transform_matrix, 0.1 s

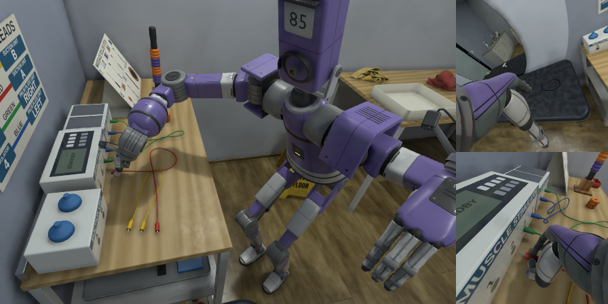R 578 -369 804, 42 3 -91, -40 -89 -21, 2, tips 18 34 106, 18 57 108, 7 45 62, -10 44 56. L 372 390 1165, 0 0 -100, -100 0 0, 96, tips 15 12 123, 21 -106 124, 4 -106 125, -13 -107 122. Base. Camera 728 386 1517, -52 -57 -64, -78 62 8
right matrix: 0.815 -0.398 0.421 0.578 -0.450 -0.893 0.027 -0.369 0.365 -0.211 -0.907 0.804; gripper: 0.002; thumb: 0.018 0.034 0.106; index: 0.018 0.057 0.108; middle: 0.007 0.045 0.062; ring: -0.010 0.044 0.056
left matrix: 0.000 -1.000 0.000 0.372 -1.000 0.000 0.000 0.390 0.000 0.000 -1.000 1.165; gripper: 0.096; thumb: 0.015 0.012 0.123; index: 0.021 -0.106 0.124; middle: 0.004 -0.106 0.125; ring: -0.013 -0.107 0.122
base: 0.000 0.000 0.000

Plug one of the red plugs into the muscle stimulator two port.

right matrix: 0.806 -0.423 0.414 0.580 -0.472 -0.882 0.018 -0.370 0.358 -0.209 -0.910 0.805; gripper: 0.000; thumb: 0.018 0.043 0.101; index: 0.020 0.048 0.103
